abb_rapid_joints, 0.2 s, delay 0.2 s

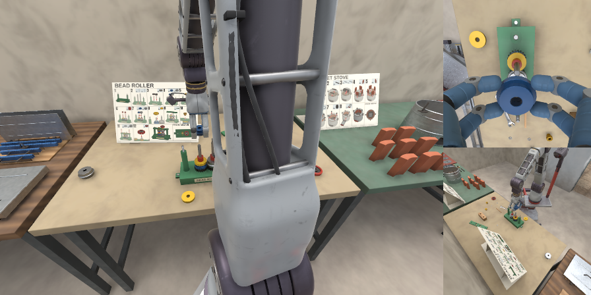R joints 39 8 117 0 54 8, 640 -268 202, 1 0 -100, 68 -73 0, 32, tips 19 -25 130, 18 24 130, -18 23 130, -18 -25 130. Torso joints 344. Head -56 37. Camera 283 118 530, 45 -66 -60, -82 -57 0
MoveAbsJ [38.7,8.1,117.3,0.3,54.3,8.4], vmax, fine, tool0;
g_MoveTo 32.1;
Set_thumb [18.9,-24.6,130.2];
Set_index [18.4,23.5,130.2];
Set_middle [-18.4,22.7,130.1];
Set_ring [-18.4,-24.5,130.3];
Set_torso [344.0];
Set_head [-55.5,37.0];

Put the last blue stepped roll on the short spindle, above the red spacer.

MoveAbsJ [38.6,8.6,117.8,0.0,53.4,8.7], vmax, fine, tool0;
g_MoveTo 17.3;
Set_thumb [18.6,-13.1,124.3];
Set_index [18.4,2.9,119.3];
Set_middle [-18.4,3.1,119.3];
Set_ring [-18.4,-3.3,119.2];
Set_head [-55.4,37.0];
